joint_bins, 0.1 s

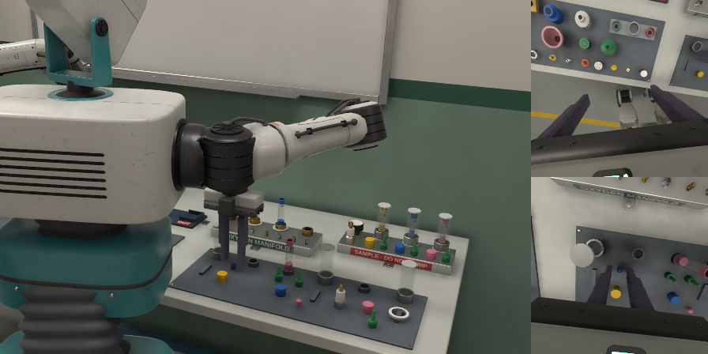R joints 94 50 -113 119 -98 71 -92, 378 -207 800, 0 0 -100, -30 -95 0, 31. L joints 104 41 -83 117 -73 99 -101, 366 142 1008, 0 0 -100, 0 -100 0, 128. Torso joints 326. Base. Camera -821 -373 1435, 94 8 -34, 9 -100 3

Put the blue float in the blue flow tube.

126 127 127 127 126 126 128 61 128 128 128 128 128 128 128 255 128 128 128 128
